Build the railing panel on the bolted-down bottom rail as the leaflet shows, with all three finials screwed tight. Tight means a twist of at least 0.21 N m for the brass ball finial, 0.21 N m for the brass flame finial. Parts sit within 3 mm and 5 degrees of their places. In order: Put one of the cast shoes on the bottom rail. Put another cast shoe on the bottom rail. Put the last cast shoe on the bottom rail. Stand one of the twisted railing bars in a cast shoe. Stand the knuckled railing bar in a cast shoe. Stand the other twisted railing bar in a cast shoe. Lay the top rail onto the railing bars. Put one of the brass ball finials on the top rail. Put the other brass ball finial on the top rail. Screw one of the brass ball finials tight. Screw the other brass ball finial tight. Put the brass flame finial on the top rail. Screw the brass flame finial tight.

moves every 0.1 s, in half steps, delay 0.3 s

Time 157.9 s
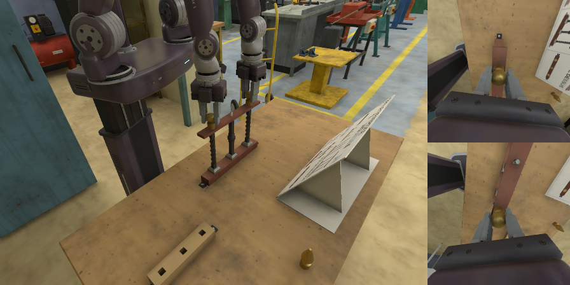C537 R492599406499600500589501455031e474475407 L528599443500600500546500411031e505478461

R500500500501600498500 L499500502500602500500
R500500500501562498500 L499498502500562500500
R497500501498522499500 L499498502500520500500
hold
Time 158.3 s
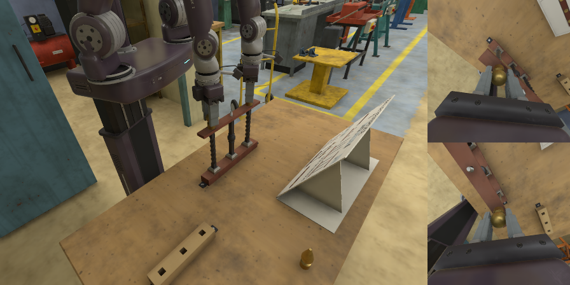C537 R492600406500600501528501404031e474475407 L528599443500600500467500406031e506478461

hold
hold
R498500499500452500510 L497498501500454500510
R498500499498406499507 L497498501500408500507
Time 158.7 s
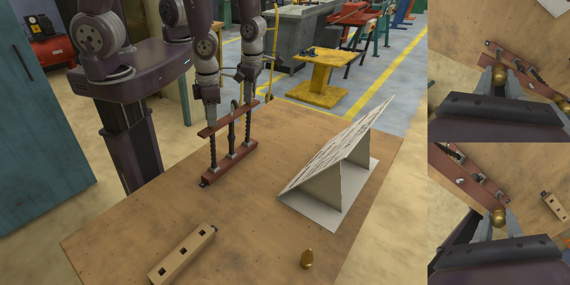C537 R492600407500600500518500402031e474475407 L528599443499600500459499409031e506478461

R497498501498390499500 L497500501502392501500
R496498503498390499500 L497500501502392501500
R497498501498392499500 L497498501501392498500
R498498499499392502500 L497498501501390498500
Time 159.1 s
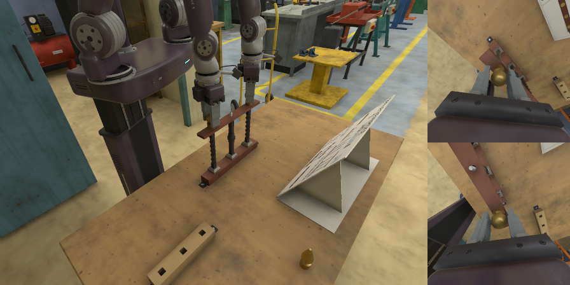C537 R492600406500600500568500427038e474475407 L528599443499600500513500401038e506478461

R498498499499392502500 L497498501502390501500
R499500502498390499500 L499498502502392501500
R499500502498390499500e497502501 L499498502500392500500
R497498501499392502500 L497498501500390500500
